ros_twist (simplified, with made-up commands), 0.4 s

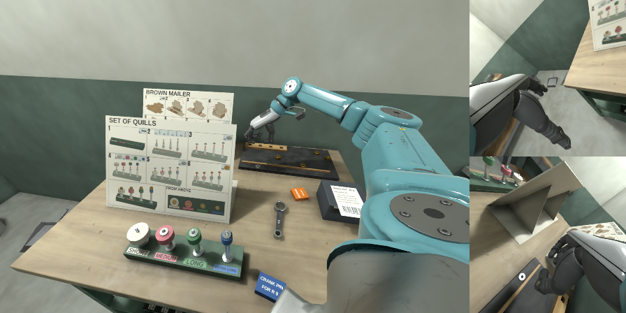R 489 -537 948, 0 0 -100, 70 72 0, 17, tips 17 25 106, 17 69 108, 7 43 74. L 516 235 1001, 0 0 -100, -100 0 0, 96, tips 15 12 123, 21 -106 124, 4 -106 125. Base. Head -46 36. Camera 156 -63 1310, 56 -58 -59, -72 -70 0

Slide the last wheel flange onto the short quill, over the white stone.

right_twist: {linear: {x: -0.005, y: -0.007, z: -0.188}, angular: {x: -0.01, y: -0.01, z: -0.24}}
right_gripper: {position: 0.017}
right_thumb: {thumb_x: 0.000, thumb_y: 0.000, thumb_z: 0.000}
right_index: {index_x: 0.000, index_y: 0.000, index_z: 0.000}
right_middle: {middle_x: 0.000, middle_y: 0.000, middle_z: 0.000}
left_twist: {linear: {x: 0.000, y: 0.000, z: 0.000}, angular: {x: 0.00, y: 0.00, z: 0.00}}
left_gripper: {position: 0.096}
left_thumb: {thumb_x: 0.000, thumb_y: 0.000, thumb_z: 0.000}
left_index: {index_x: 0.000, index_y: 0.000, index_z: 0.000}
left_middle: {middle_x: 0.000, middle_y: 0.000, middle_z: 0.000}
cmd_vel: {linear: {x: 0.000, y: 0.000}, angular: {z: 0.000}}
head: {pan: 0.00, tilt: 0.00}
